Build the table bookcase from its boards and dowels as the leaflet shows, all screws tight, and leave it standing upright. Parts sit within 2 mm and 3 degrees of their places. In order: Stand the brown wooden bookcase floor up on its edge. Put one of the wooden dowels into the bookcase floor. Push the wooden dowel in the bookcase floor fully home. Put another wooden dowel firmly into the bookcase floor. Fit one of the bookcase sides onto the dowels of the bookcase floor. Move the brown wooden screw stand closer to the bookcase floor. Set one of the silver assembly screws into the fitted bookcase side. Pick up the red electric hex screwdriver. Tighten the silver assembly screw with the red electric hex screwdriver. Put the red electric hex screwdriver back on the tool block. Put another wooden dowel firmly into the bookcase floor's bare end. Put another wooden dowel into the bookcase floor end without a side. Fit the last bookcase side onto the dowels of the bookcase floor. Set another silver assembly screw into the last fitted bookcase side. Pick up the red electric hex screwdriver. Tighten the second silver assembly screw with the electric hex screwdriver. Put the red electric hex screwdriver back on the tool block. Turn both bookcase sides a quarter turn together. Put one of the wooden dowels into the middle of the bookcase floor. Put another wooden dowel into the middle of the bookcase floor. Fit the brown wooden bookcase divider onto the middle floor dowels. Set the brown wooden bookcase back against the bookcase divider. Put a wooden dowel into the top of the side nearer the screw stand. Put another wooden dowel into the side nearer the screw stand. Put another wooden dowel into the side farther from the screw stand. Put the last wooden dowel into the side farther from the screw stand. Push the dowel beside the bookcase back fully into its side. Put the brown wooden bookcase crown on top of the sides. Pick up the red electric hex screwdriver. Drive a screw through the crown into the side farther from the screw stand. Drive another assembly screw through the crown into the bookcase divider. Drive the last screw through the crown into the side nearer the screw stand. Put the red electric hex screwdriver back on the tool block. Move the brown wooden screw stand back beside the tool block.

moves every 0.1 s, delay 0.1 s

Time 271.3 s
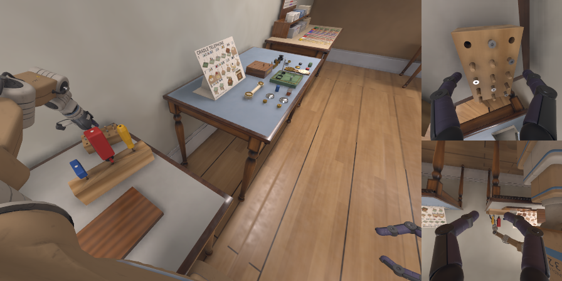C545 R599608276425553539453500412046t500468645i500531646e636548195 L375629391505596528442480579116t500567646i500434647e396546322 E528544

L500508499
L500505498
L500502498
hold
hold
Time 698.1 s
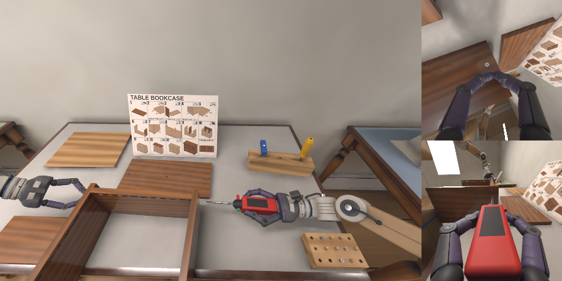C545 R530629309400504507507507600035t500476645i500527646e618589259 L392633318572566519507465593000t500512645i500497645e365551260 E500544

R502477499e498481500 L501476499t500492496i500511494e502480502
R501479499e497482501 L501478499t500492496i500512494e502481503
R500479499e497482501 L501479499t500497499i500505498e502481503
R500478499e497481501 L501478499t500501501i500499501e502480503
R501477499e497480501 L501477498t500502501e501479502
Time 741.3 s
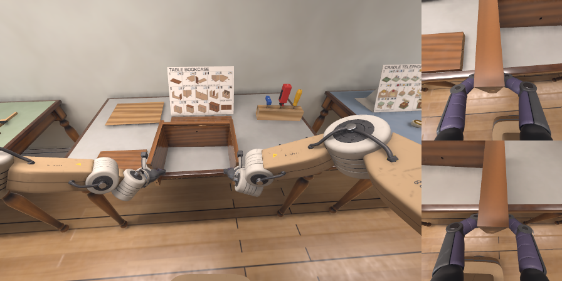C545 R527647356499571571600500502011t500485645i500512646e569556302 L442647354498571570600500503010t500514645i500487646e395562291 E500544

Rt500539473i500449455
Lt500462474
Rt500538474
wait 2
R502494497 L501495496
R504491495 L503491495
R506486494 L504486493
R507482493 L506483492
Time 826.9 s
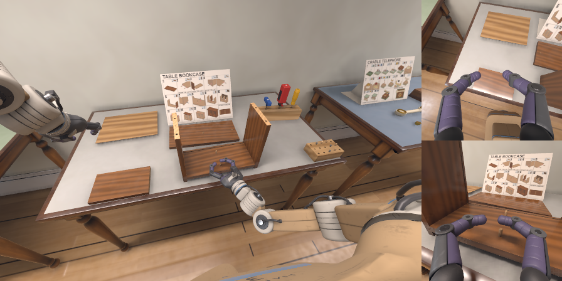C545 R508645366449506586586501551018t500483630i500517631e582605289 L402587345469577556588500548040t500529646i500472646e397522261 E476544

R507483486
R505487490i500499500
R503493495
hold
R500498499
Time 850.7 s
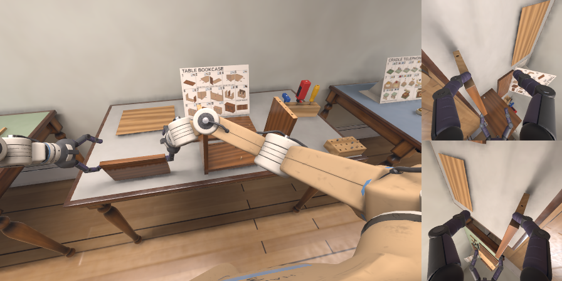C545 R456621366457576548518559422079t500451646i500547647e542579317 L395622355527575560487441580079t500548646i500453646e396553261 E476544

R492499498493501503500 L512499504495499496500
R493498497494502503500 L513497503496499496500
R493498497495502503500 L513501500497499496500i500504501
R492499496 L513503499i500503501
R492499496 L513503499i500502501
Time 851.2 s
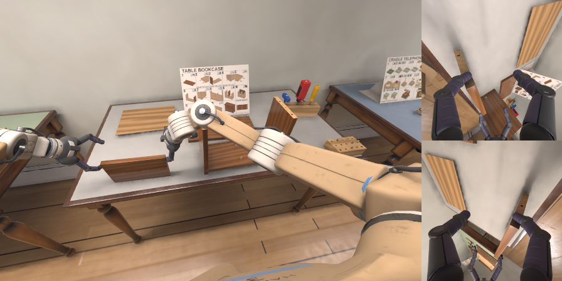C545 R456623366458581542519552417080t500451646i500548646e539576317 L394623356529579554487447584078t500548646i500454647e406555267 E476544

Ri500496501
hold
Li500502500
Li500501500
R493495498 L513498501
R492495500 L512499503
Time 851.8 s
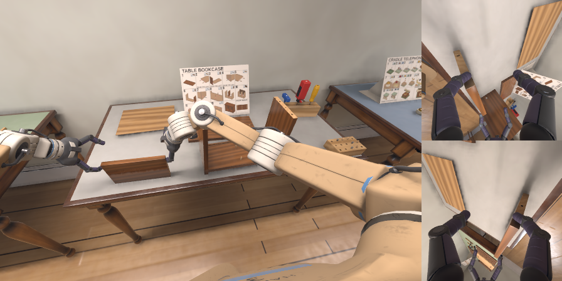C545 R456623366458581541519552417081t500451646i500548647e538576317 L394624356528579555487447584079t500548646i500452646e407556267 E476544

R492494501 L512499504
R492494500500502503500e494496499 L513499501500499496500e498511496
R492494499
Ri500497500 L514497496501499496500
hold
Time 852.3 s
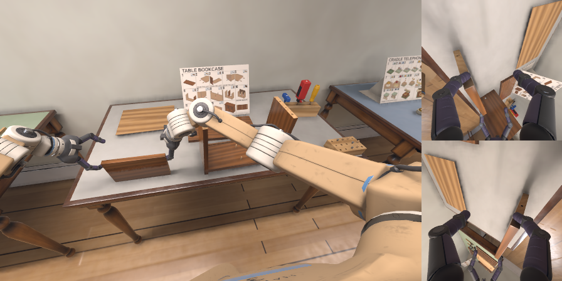C545 R456623368459581542520553417081t500451646i500548647e538575318 L394624357529579554486447584080t500548646i500452646e405558265 E476544

L513498499
hold
Le509508502
R492494496500502505500i500495501 L513498498501499497500i500503501
R493494496502502505500 L513498498503499498500
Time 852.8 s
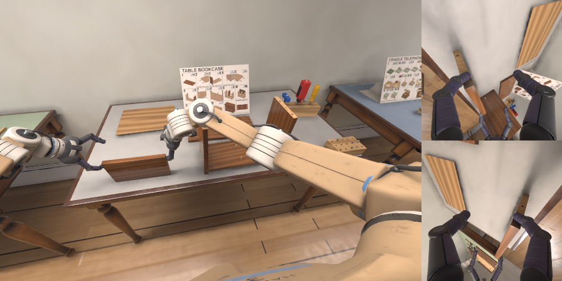C545 R455623368459581542520553418082t500451646i500549646e538575318 L394624358529578555486447584080t500548646i500452646e405559265 E476544

R493493496504502505500i500494501 L513496498506498498500
R492493496507502506500 L513495498508498498500
R492492496508501506500i500493500 L513495499509499498500i500503501
R493493496507501506500 L513495500508499498500
R493493496506501506500i500493500 L512496500508499497500
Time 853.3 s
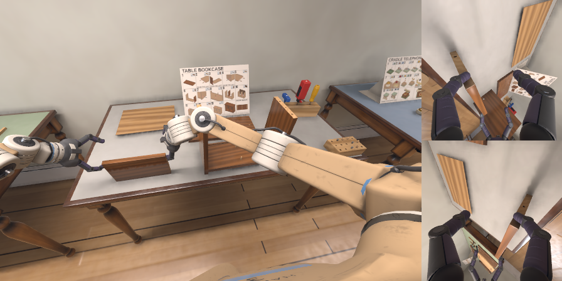C545 R455622369458574552519563425081t500451646i500549647e542578318 L394623357527572564487437576081t500548646i500451647e394548261 E476544

R493493496505501506500 L512496501507499497500i500504501
R493493496504502505500 L512496501505500497500i500505501
R493494496503502505500 L513497501504500497500
L513497501503499497500
Li500506500
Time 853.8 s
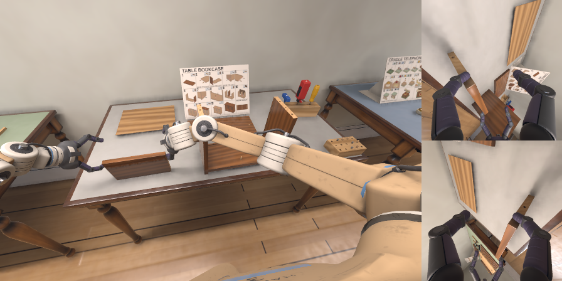C545 R455621369457570557518569430081t500451646i500548646e545579318 L394622357527567569488431572081t500548646i500450647e391547259 E476544

hold
Ri500494501 Li500506500
hold
hold
Li500505501
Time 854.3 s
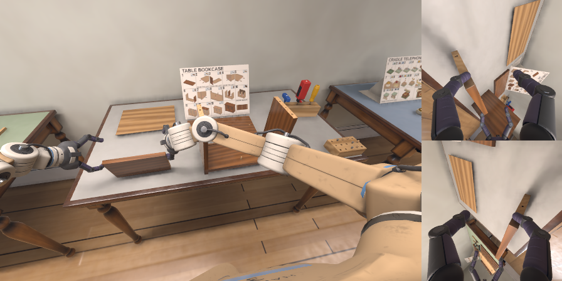C545 R455621369457570557518569430080t500451646i500547647e545579318 L394622357526567569488431571080t500548646i500452646e391547259 E476544

hold
R492495498i500495501 L512497504
R491495503 L511497508
R490495507i500496501 L511497512
R490494508i500495500 L511498513501499497500i500506500
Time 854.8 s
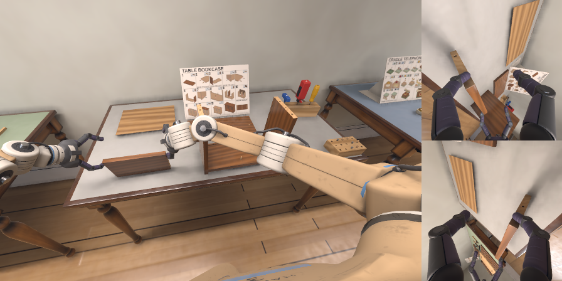C545 R455621372457570557518569430080t500451646i500548647e544577319 L394622360527567569488431571080t500548646i500451647e394551260 E476544

R491494506 L511497512
R491494503 L512497509i500506500
R492494501 L513497505i500506501
Ri500496500 Li500505501
hold
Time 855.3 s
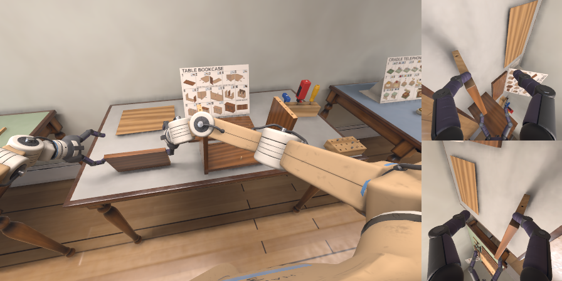C545 R454621375457570557518569430080t500451646i500548647e542576319 L393622364526567569488431571079t500548646i500453647e401558263 E476544

hold
R492495496
R492495497500500506500 L513498499502500497500i500504501
R492494498502500506500 L513497501503500497500
R492494499505501505500 L513497503506499497500
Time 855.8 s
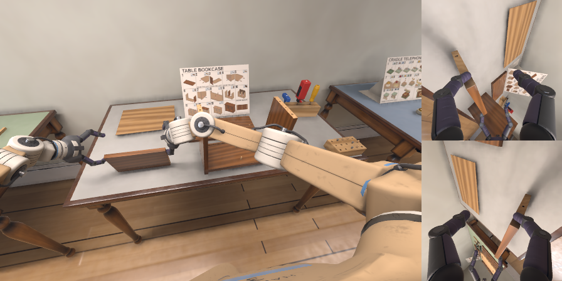C545 R454621376456568558518570431081t500451646i500549646e543576319 L393622365526566570489430570080t500548646i500452647e402559263 E476544

R491493501507501506500 L513496504508499498500
R491492501507500506500 L513496504509500498500
R491492501507500506500i500494501 L513496504509500498500i500505500
R491493500507501506500i500493501 L513497504508500497500
R491494499506501506500 L513497503507500497500
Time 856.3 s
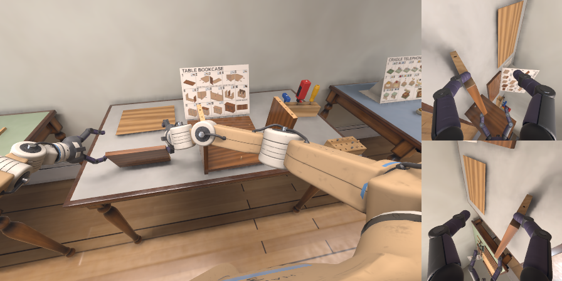C545 R453620379455559567516579441082t500451646i500550646e545576320 L392621368525556579490421560080t500548646i500452647e403564262 E476544

R492494498504500506500 L513498501506499497500
R492493498502500506500 L514497501
R491494497501500505500i500492500 L514497500503500497500
hold
R492494495i500492500
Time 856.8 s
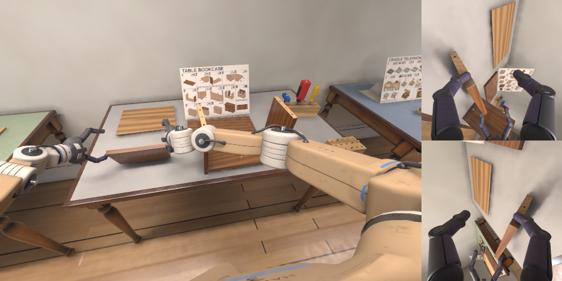C545 R453620380454555570516582445081t500451646i500548646e545576320 L392621369524552582491417555080t500548646i500452647e406567262 E476544

hold
hold
Ri500493501
R492493493499500505500 L515493497500500496500
R493490490497500505500 L516490494498500496500
R493487487494500505500e497502499 L516489490496500496500e467466494
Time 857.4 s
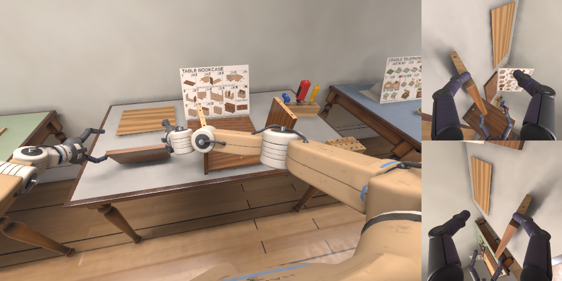C545 R453622379454556569515582444081t500451646i500548647e545576320 L392622369524553581491418557080t500548646i500452646e406567262 E476544

R494489485492500504500 L517492486494500495500
R492493483490500503500 L517493484491500494500
R492492485490500504500 L516492489491501495500
R494496485489501504500 L517498489490501494500
R495497485488501503500 L516500490490501494500
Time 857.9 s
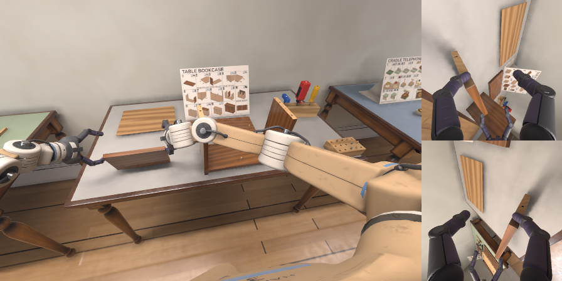C545 R454619373456567560517572433080t500451646i500547647e544577319 L393620362525565572489428569080t500548646i500452646e393551260 E476544

R494498484489501503500i500494500 L516499491491500494500i500506501
R493498485489501503500 L515500490491500495500
R494497486490501503500i500495500 L515500490491500495500
R494497487491501504500i500496500 L515499492492499495500
R494498489492501504500i500497500 L515500494494499495500
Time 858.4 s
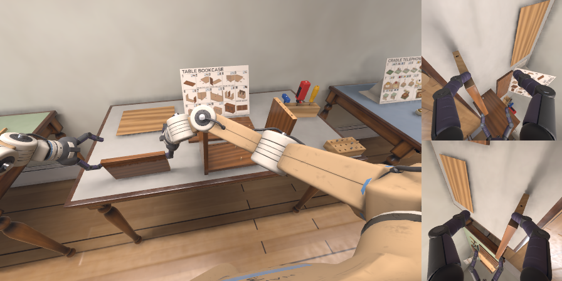C545 R455621368458577548519559422078t500451646i500546647e540577317 L394622356527575560487441580079t500548646i500453647e395547261 E476544

R493499490494501504500 L514502496496499495500
R493500492496502504500i500498501 L514504497
R493501494 L514504498499500496500i500504501
R493500496 L513503499
hold
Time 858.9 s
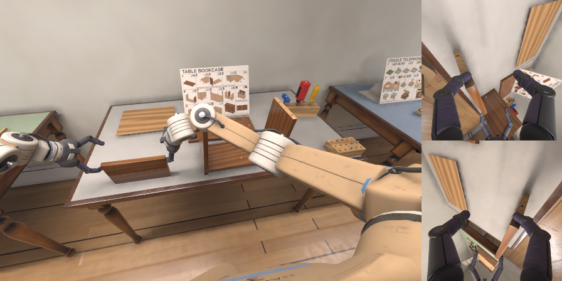C545 R456624366459580544519555419081t500451646i500548647e539578317 L394624355529578556487445583079t500548646i500453647e397550262 E476544

R493495496
Li500503500
hold
hold
R493495497498502504500i500495500 L513498502500498497500i500503501
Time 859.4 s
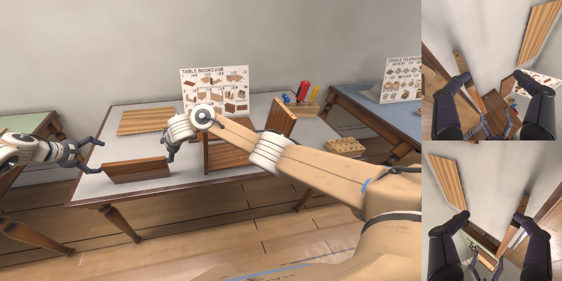C545 R456624366459580544519555419081t500451646i500549647e539578317 L394624355529578556487445583079t500548646i500453646e397550262 E476544

R492495499497502504500 L512499503499498497500
R492496501496502504500 L511500504497499496500i500503501
R492496502496502503500 L512500503
R493496501496502503500 L515498501
L514498499500499497500
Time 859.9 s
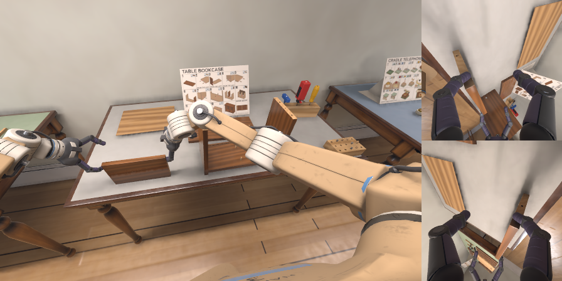C545 R455625368460582540519550416080t500451646i500548646e536575317 L394625357529579554486448584080t500548646i500452647e406559265 E476544

L513498498
hold
hold
hold
R493494494499502504500 L513498497499499496500
R493495491497502504500 L513499494498499496500
